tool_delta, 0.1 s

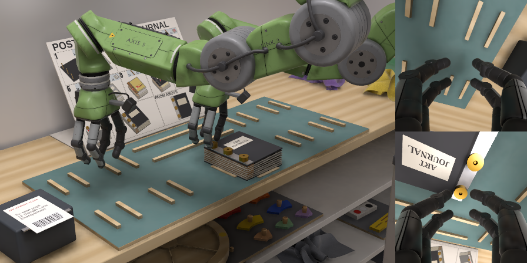R 10 552 1303, -11 99 5, -41 0 -91, 27, tips 18 -21 147, 18 22 147, -18 21 147, -18 -21 146. L -209 516 1132, 0 100 0, -48 0 -88, 32, tips 18 24 147, 18 -24 146, -18 -24 147, -18 24 146. Base. Camera 626, -1 38 92, 100 2 0

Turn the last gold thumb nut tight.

R500501504500500500501i500500500m500500500r500500500 L499500501500500500500t500499500i500499501m500500500r500499500 B500500500
